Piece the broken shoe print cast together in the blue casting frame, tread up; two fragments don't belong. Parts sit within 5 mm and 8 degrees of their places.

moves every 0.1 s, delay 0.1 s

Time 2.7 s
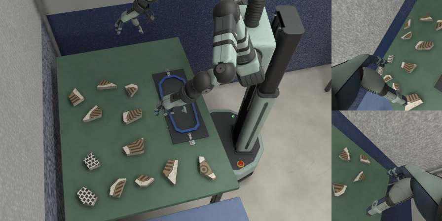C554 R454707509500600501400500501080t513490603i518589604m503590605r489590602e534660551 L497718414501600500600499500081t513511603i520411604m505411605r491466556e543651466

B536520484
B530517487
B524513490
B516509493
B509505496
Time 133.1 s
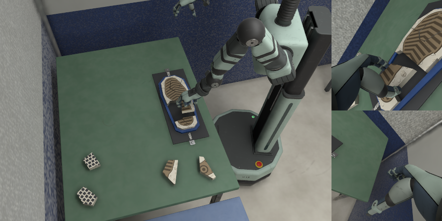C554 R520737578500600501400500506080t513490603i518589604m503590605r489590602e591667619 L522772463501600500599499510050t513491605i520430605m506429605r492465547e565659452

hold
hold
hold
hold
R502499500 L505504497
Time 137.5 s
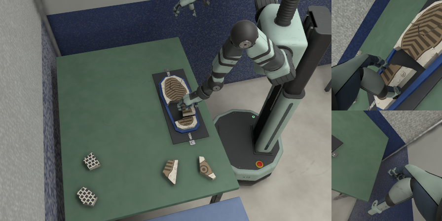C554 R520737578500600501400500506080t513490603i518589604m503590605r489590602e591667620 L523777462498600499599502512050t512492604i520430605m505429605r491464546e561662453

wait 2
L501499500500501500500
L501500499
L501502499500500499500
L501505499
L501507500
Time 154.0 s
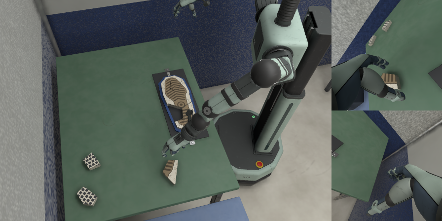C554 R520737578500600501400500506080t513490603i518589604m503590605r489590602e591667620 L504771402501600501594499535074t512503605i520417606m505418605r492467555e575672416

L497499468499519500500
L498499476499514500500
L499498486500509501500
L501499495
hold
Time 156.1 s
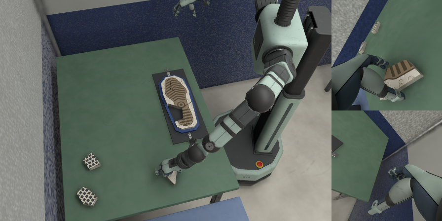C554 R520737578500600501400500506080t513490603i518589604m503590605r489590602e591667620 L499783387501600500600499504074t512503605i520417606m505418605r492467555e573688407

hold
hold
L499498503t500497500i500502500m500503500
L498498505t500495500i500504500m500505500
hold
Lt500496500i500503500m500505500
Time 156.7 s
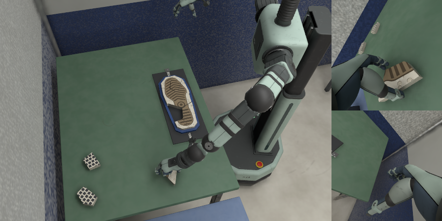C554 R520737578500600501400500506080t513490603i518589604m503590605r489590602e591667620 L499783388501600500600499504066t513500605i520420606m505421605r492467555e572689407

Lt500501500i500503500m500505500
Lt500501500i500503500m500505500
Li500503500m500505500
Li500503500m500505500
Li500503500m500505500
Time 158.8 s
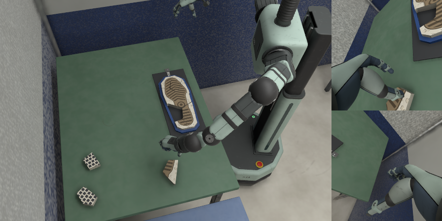C554 R520737578500600501400500506080t513490603i518589604m503590605r489590602e591668620 L502771407500600500579500439048t513500605i520449606m505429606r492467555e574682409

L506499531500531500500i500507499
L506499532501532500500t500496500i499503498m500503499
L506499532501532500500t500488501i499505498m500506499r500499498
L506499532500532500500t500498500i500502500m500503500r500499500
L505499532500532500500t500498500m500504501r500500501
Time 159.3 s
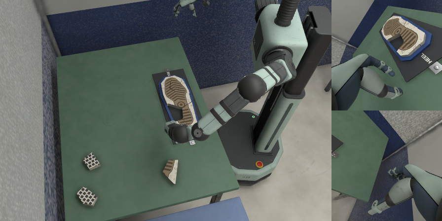C554 R520737578500600501400500506080t513490603i518589604m503590605r489590602e591667620 L504771424501600501531501405035t513493605i519458604m505433605r492466554e566684414

L506499532501532500500t500498499m500504500
L506499531501531500500m500505500
L506499532500531500500t500495500m500505500
L506499532500532500500t500493500m500505500
L506498532500532500500t500493500m500505500
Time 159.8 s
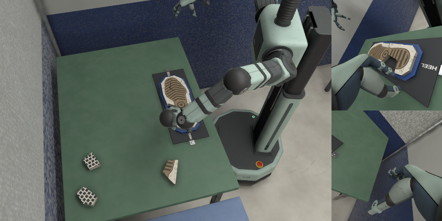C554 R520737578500600501400500506080t513490603i518589604m503590605r489590602e591667620 L507771440501600501473501404028t513490605i520458605m505439605r492466556e556687424

L506499532500532500500t500493500m500505500
L506499532500532500500t500493500m500505500
L506500531500531500500t500494500m500505500
L506501528500527501500t500494500m500505500
L505503523500523501500t500494500m500505500
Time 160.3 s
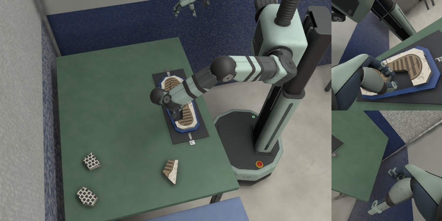C554 R520737578500600501400500506080t513490603i518589604m503590605r489590602e591667620 L509771457502600500424502435014t513479605i520458605m505447605r492466556e546688439

L504507515500516500500t500494500m500505500
L503510508500509500500t500494500m500505500
L502507503500504500500t500494500m500505500
Lt500494500m500505500
Lt500494500m500504500
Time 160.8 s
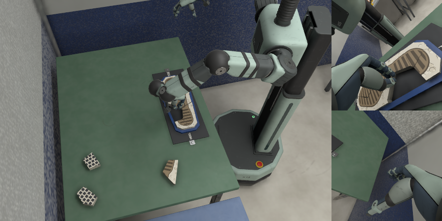C554 R520737578500600501400500506080t513490603i518589604m503590605r489590602e592667620 L510774462502600500412501452001t513470605i520458605m505455606r492466556e543690449

Lt500494500
Lt500496499i500501500m500502499
Lt501489496i499505498m500506497r500500498
L502500499t502483493i498509497m499508496
L502500498t501491496i498505498m499504497r500500497
Lt500498499i499502499m500501499
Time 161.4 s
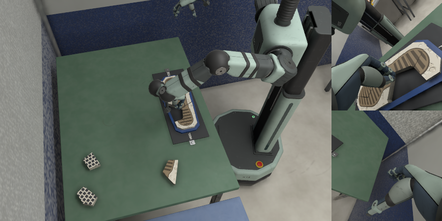C554 R520737578500600501400500506080t513490603i518589604m503590605r489590602e592667620 L510774462502600500412501452000t513464604i521459605m505460605r492466554e542691449

Li499501500m501500500r500500498
Lt501496499r500500498
Lr500499498
L501496497500497500500t500499500i501496501m500498501r500499499
L501491494500494500500t500515502i503483503m500487502r500500502
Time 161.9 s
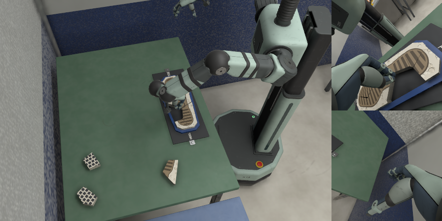C554 R520737578500600501400500506080t513490603i518589604m503590605r489590602e592667620 L510774462502600500412501452000t513465604i520459605m505459605r492466551e543690449

L500489486500487500500t500528501i502466502m501467501r500501504
L498492477500478501500t500534499i500466500m500466499r500501504
L497496470500471501500i499476497
L497498466500468500500i498487497m499489498
L498500466500468500500i499490497
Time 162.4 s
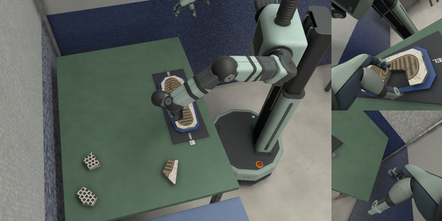C554 R520737578500600500400500506080t513490603i518589604m503590605r489590602e592667620 L509771451501600500435500424063t512499605i521425607m505422605r492466555e547687438

L497500466500468500500i499496499
L497499466500467500500
L497499467500467500500i500501500
L497499467499467501500
L497500467499468501500
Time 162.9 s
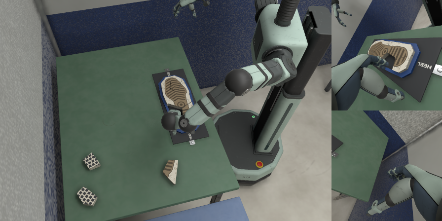C554 R520737578500600501400500506080t513490603i518589604m503590605r489590602e591667620 L507771433501600500491501400070t512502604i520419606m505419605r492466555e557687422

L497500467500467500500e522497479
L497499467500467500500
L497499467499467500500
L496499467499468500500
L496499468500468500500
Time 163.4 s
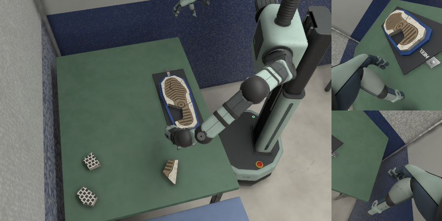C554 R520737578500600501400500506080t513490603i518589604m503590605r489590602e591667620 L504771415501600500550499413070t512502604i520419606m505419605r492466555e568684412

L496499467500467500500
L497499468500468500500
L497499468499468500500
L497499470499470501500
L498499474499474501500
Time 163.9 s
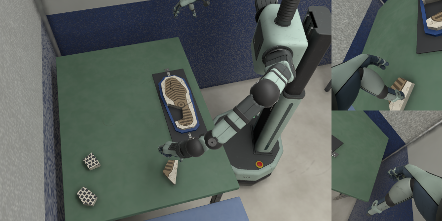C554 R520737578500600501400500506080t513490603i518589604m503590605r489590602e591667620 L502771397501600500590499457070t512502604i520419606m505419605r492466555e575683408

L498499480500480500500
L499499485500484500500
L500499491500490500500
L501498497
hold
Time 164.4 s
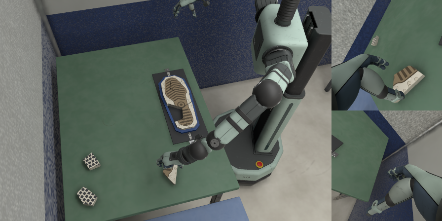C554 R520737578500600501400500506080t513490603i518589604m503590605r489590602e591667620 L501771388501600501599499485070t512502604i520419606m505419605r492466555e577683407

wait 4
L501499502
hold
hold
L501498501
hold
L501500501
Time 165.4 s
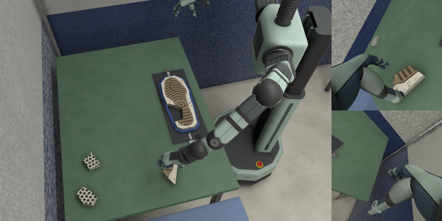C554 R520737578500600501400500506080t513490603i518589604m503590605r489590602e591667620 L501771389501600500599499485070t512502604i520419606m505419605r492466555e577682407

L501507501
L500515500499499500500
L500522500
L500524500
L501520500
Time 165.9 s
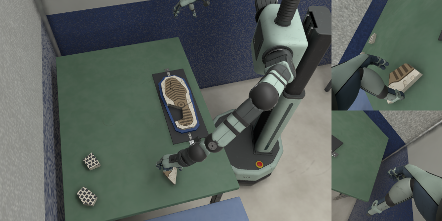C554 R520737578500600501400500506080t513490603i518589604m503590605r489590602e591667620 L500778389501600500599499486070t512502604i520419606m505419605r492466555e575686407

L501515500
L501507501
hold
hold
L502499501
Lt500496501i500501500m500502501
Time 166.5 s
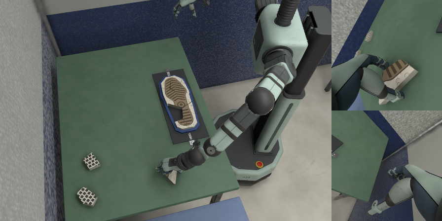C554 R520737578500600501400500506080t513490603i518589604m503590605r489590602e591667620 L500784389501600500599499486070t512502604i520419606m505419605r492466555e573690405

L500499501i500504500m500504501
L499499501i500499500m500501500
Lt500494500i500501500m500502499
L500499501t500501500m500501500
Lt500499500i500501500
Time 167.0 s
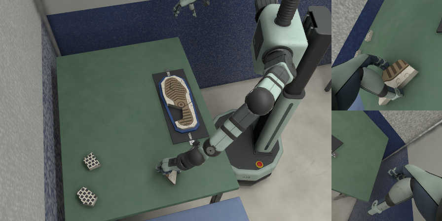C554 R520737578500600501400500506080t513490603i518589604m503590605r489590602e591667620 L499784389501600500599499486063t513497605i520420606m505422605r492466555e573691405

Lt500492500i500504500m500505500r500500499
Lt501488500i500505501m500507500r500500497
Lt500503500i500501500m500502500r500500501
Li500502500
Li500501499
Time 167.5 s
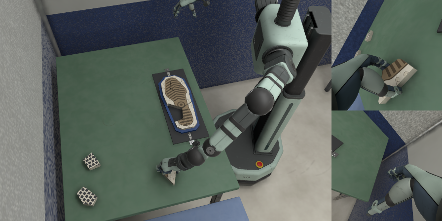C554 R520737578500600501400500506080t513490603i518589604m503590605r489590602e591667620 L499784389501600500599499486056t513494605i520425606m505426605r492467554e572691406

Lt500504499i500502499
Li500503500
Li500505500
Lt500501500i500505500
Li500505500
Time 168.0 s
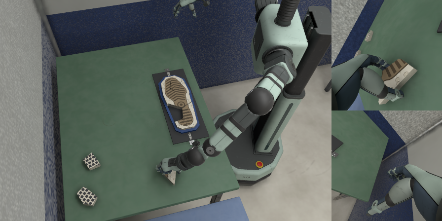C554 R520737578500600501400500506080t513490603i518589604m503590605r489590602e591667620 L499784389501600500599499486059t512500604i520430605m505426605r492466556e572691406

Lt500498500i500501500
Lt501490501i500503500m500504500r500500499
Lt501483500i500506499m500508499r500500497
Lt501480499i499509499m500510498
Lr500500497
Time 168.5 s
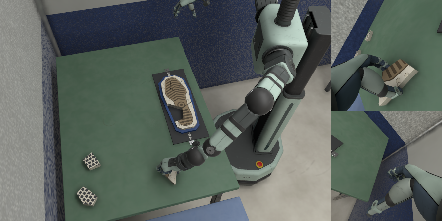C554 R520737578500600501400500506080t513490603i518589604m503590605r489590602e591667620 L499784389501600500599499486050t513494605i520433605m505429605r492466554e572691406

Lt501482498i499511499m500509499
Lr500500498
Lr500500498
Lr500500498
hold
L501497501t500481498r500499498
L501490501
L501480503500501501500
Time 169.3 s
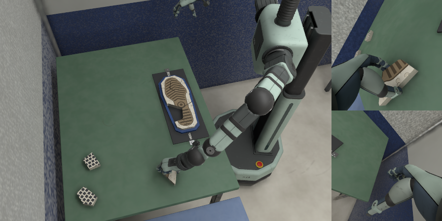C554 R520737578500600501400500506080t513490603i518589604m503590605r489590602e591667620 L499784389501600500599499486049t513493605i520434605m505430605r492466549e572691405

L502471507500505501500
L503467512500511500500t501481498r500499499
L503475520500520500500
L504486526500528500500
L505495529500531500500
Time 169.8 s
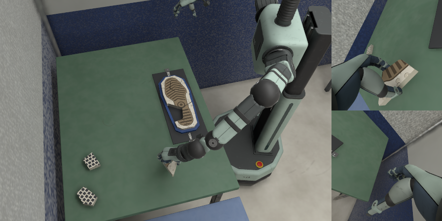C554 R520737578500600501400500506080t513490603i518589604m503590605r489590602e591667620 L500771395500600500594500465049t512493605i520434605m505430605r492464547e575683408

L505498530501532500500
L505499531501532500500
L506498531500532500500
L506498531500532500500
L506498531501533500500
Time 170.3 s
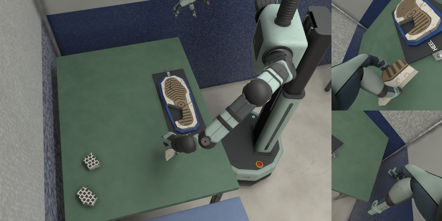C554 R520737578500600501400500506080t513490603i518589604m503590605r489590602e591667620 L502771410500600500558500418049t512493605i520434605m505430605r492464547e570685410

L505499531501532500500
L505499531500532500500
L505498532500532500500
L506498531500533500500
L506498531500532500500
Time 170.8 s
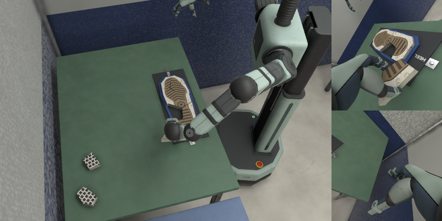C554 R520737578500600501400500506080t513490603i518589604m503590605r489590602e591667620 L505771427501600501501501400049t512493605i520434605m505430605r492464547e561689416

L506498531500532500500
L505498531500532500500
L506499531500532500500
L506499531500531500500t502481498r500499499
L506499531500532500500
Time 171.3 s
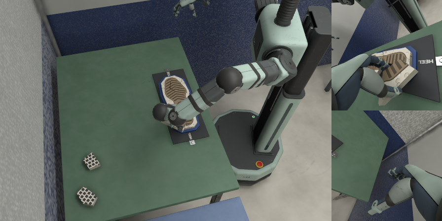C554 R520737578500600501400500506080t513490603i518589604m503590605r489590602e591667620 L507771443501600500444501417049t512493605i520434605m505430605r492464547e551691428

L506498531500532500500e486501532
L506499531500532500500e487500534
L505500528500528500500
L505504523500524500500
L504508515500516500500
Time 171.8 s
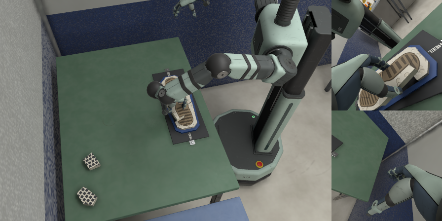C554 R520737578500600501400500506080t513490603i518589604m503590605r489590602e591667620 L509771458502600500409502459049t513493605i520434606m505430605r492463546e543691445

L503510508500509500500
L502507503500504500500
hold
hold
hold
hold
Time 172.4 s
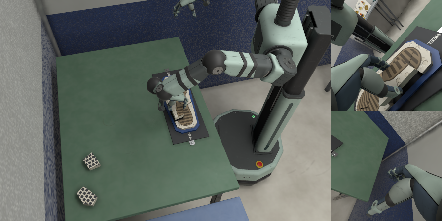C554 R520737578500600501400500506080t513490603i518589604m503590605r489590602e591667620 L510775461502600500404502471049t513493605i520434606m505430605r492463546e541693452

hold
L502499498
hold
hold
hold
L501500502499500505500
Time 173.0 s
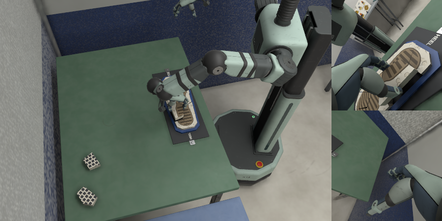C554 R520737578500600501400500506080t513490603i518589604m503590605r489590602e591667620 L510775461502600500404502471049t513493605i520434606m505430605r492463546e541693452

L501501503497501509500
L501501503496501510500
L501501502497501509500
L501503501
L501505499500500502500
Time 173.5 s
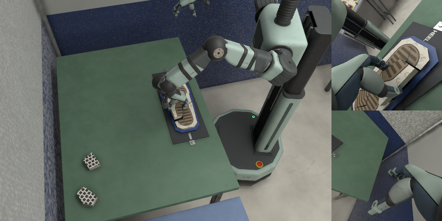C554 R520737578500600500400500506080t513490603i518589604m503590605r489590602e591667620 L509776462488599495405487472049t513493605i520434606m505430605r492463546e542688464

L501504498
L501502499
L503500500
L504499500
L504499499
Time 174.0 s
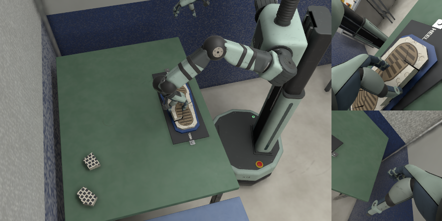C554 R520737578500600501400500506080t513490603i518589604m503590605r489590602e591667620 L509778461487599495405486472049t513493605i520434606m505430605r492463546e542688465

L504500499
L502501499500500497500
L500502499501500493500
L500503499502500491500
L500502498502500492500t500481498
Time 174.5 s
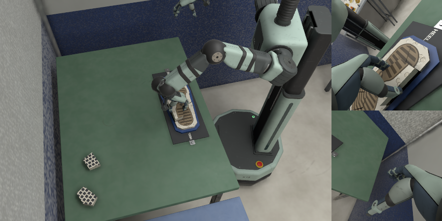C554 R520737578500600500400500506080t513490603i518589604m503590605r489590602e591667620 L510779461494600496404493472049t513493605i520434606m505430605r492463546e541691462

L501501499501500495500
L502501500500499498500
hold
L502500500500500500500
hold
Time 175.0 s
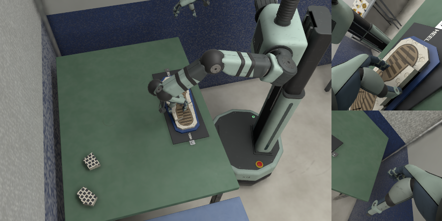C554 R520737578500600500400500506080t513490603i518589604m503590605r489590602e592667620 L510780461500600497404500471049t512493605i520434606m505430605r492463546e540696455

L501499500
Lt501486499i500508499m500507499
Lt500495500i500503500m500502500
L502500500t500501500i500499500m500499500
hold
Li500499500m500499500
Lt500501500i500499500m500498500
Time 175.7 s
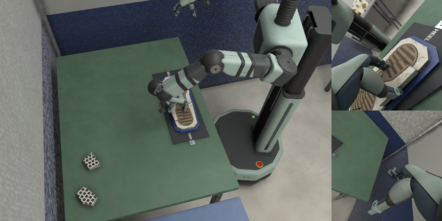C554 R520737578500600501400500506080t513490603i518589604m503590605r489590602e591667620 L510780461501600498404500472052t512496605i520433606m505429605r492463546e540696455

Lt500503500i500497500m500496500
Lt500506500i500491500m500491500r500501502
Lt500506500i500490500m500490500r500502505
Lt500503500m500491500r500502506
Lr500502505
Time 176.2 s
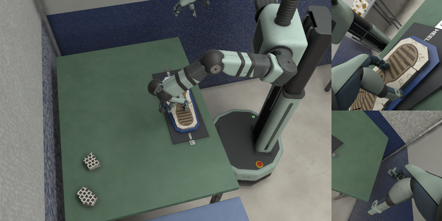C554 R520737578500600501400500506080t513490603i518589604m503590605r489590602e591667620 L510780461501600498404500472065t512500605i520425606m505422605r492465549e540696455

Lt500499500r500501504
hold
Lm501500500
Lm500501500
L501498500t500503500i500496500m500498500r500500501
L500490500500498500500t500507500i500494500m500494500
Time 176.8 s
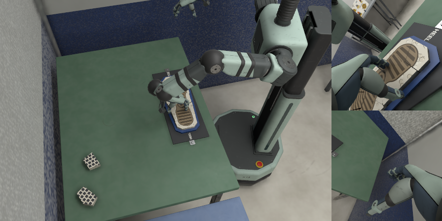C554 R520737578500600501400500506080t513490603i518589604m503590605r489590602e591667620 L510780461501600498404500472069t512500605i520421606m505418605r492467555e540696455

L499482500501495500500t500509499i500493500m500492500
L495480501501487500500i500494499m500495500
L491482503500478500500t500504499i500496499
L488486504500472500500
L487490504501470500500
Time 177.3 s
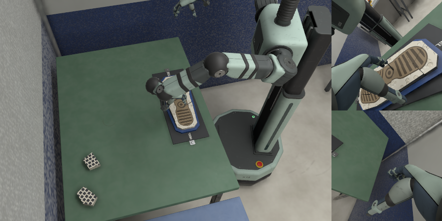C554 R520737578500600501400500506080t513490603i518589604m503590605r489590602e591667620 L506771463501600498414500450081t512510603i520412605m505410605r492467556e542693448

L487493505501469500500
L487493505501468501500
L486491506501467501500
L486489505501468501500
L486487505501468501500
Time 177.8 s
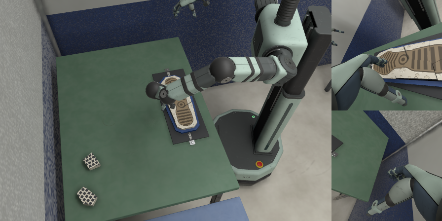C554 R520737578500600501400500506080t513490603i518589604m503590605r489590602e591667620 L498767466501600500456500410081t512511603i520411604m505410605r492467556e546689439

L486485505501467500500
L486482506500467500500
L486480506500468500500
L486478506500468501500
L487478506500469501500
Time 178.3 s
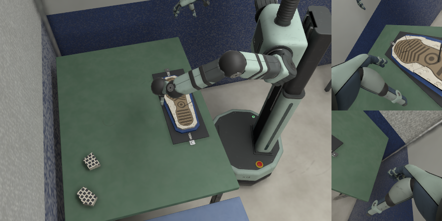C554 R520737578500600501400500506080t513490603i518589604m503590605r489590602e591667620 L490759468501600500515500401081t512511603i520411604m505410605r492467556e552679436

L488479505501472500500
L490481504501476500500
L493486503500483500500
L495490503500489500500
L498495502500494500500
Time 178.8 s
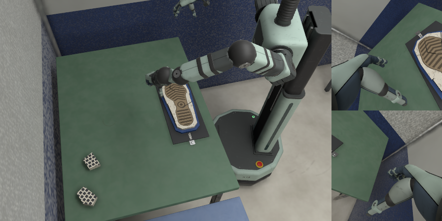C554 R520737578500600501400500506080t513490603i518589604m503590605r489590602e591667620 L485750471500600500556500417081t512511603i520411604m505410605r492467556e559670438

hold
hold
hold
hold
hold
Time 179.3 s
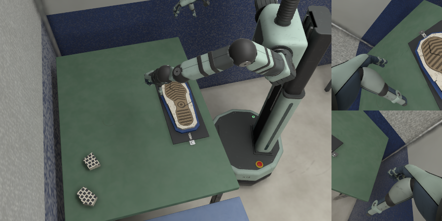C554 R520737578500600501400500506080t513490603i518589604m503590605r489590602e591667620 L484749471500600500558500419081t512511603i520411604m505410605r492467556e559669439

hold
hold
hold
hold
hold
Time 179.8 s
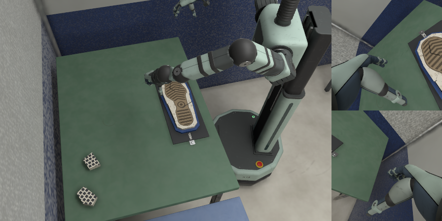C554 R520737578500600501400500506080t513490603i518589604m503590605r489590602e591667620 L484749471500600500558500419081t512511603i520411604m505410605r492467556e559669439

done
